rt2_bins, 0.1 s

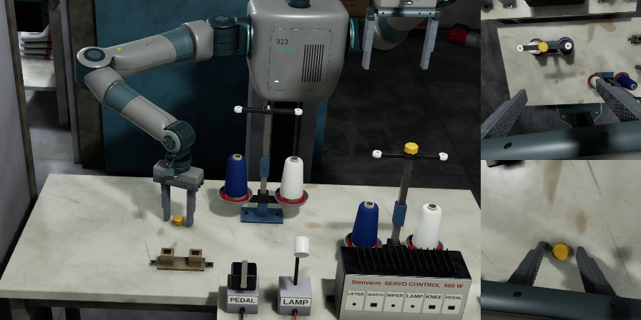R 526 -379 18, 0 0 -100, -43 -90 0, 58. L 657 122 538, 0 0 -100, 0 -100 0, 128. Base. Camera 2170 -398 1169, -86 10 -50, 9 100 4

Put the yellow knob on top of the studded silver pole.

0 128 128 128 128 128 128 214 128 128 128 128 128 128 0 128 128 128
